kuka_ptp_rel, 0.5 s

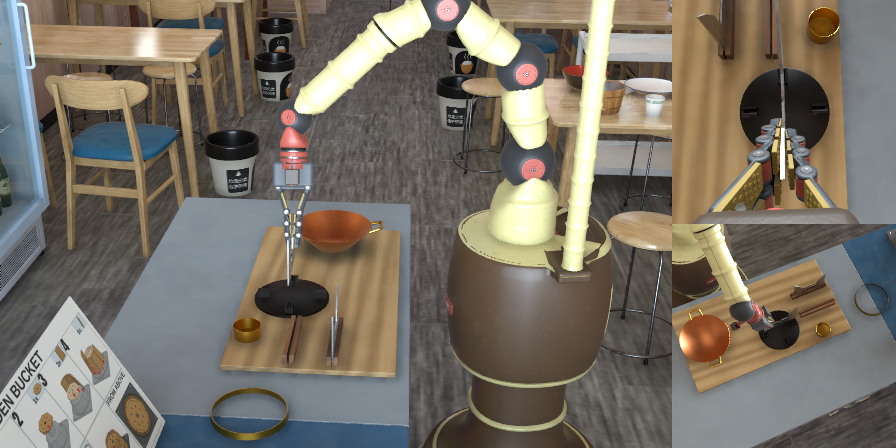R joints 5 8 33 92 27 49 -104, 589 50 143, 5 34 -94, 99 -15 0, 2. Torso joints 125. Camera 702 1942 1052, -10 -90 -42, -99 11 0

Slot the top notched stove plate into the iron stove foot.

PTP_REL {A1 0.40, A2 1.96, A3 2.33, A4 -0.31, A5 2.10, A6 -3.56, A7 -3.85}
GRIP(0.0)
